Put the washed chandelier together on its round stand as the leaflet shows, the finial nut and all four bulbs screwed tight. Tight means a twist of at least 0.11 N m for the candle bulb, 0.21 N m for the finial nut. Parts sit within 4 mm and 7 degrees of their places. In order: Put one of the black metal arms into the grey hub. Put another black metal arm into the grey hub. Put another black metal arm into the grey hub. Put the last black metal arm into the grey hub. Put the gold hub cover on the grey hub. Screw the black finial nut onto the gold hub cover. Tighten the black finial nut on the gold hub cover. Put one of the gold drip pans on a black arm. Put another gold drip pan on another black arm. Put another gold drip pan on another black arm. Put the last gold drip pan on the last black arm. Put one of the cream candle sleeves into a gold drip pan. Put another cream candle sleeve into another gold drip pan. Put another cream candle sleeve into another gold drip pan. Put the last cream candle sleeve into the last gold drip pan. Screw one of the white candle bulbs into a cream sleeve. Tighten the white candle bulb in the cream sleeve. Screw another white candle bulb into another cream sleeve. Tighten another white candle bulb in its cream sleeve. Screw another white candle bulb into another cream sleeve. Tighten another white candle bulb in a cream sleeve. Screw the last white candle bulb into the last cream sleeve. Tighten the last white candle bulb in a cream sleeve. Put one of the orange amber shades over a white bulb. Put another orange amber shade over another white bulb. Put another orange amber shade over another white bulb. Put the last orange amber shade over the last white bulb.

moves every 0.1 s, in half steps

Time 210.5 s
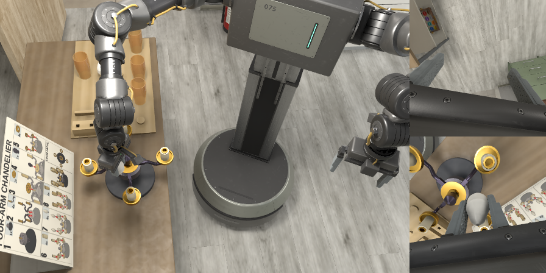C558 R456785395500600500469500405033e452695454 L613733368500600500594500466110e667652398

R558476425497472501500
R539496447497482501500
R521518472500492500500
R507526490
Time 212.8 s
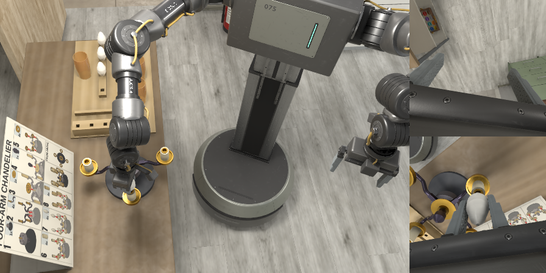C558 R463790385500600500480500402033e464699443 L613733368500600500594500466110e667653398

R500508500
R500508500
R500508500
R499506502
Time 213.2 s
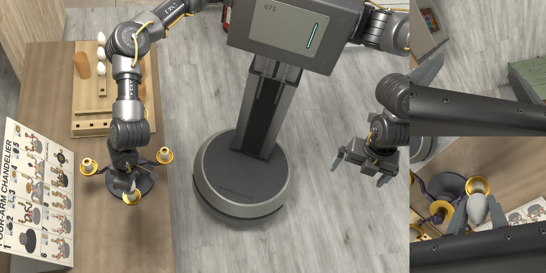C558 R463792385500600500480500402033e464700443 L613733369500600500594500466110e667653398

R499506502
R499506502
hold
R500500500
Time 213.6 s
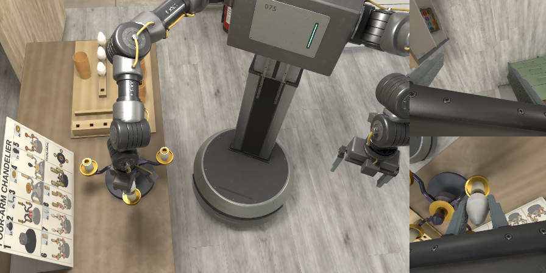C558 R463792385499600500480500402033e465700442 L614733369500600500594500466110e667652398

R499500502
hold
hold
hold
hold
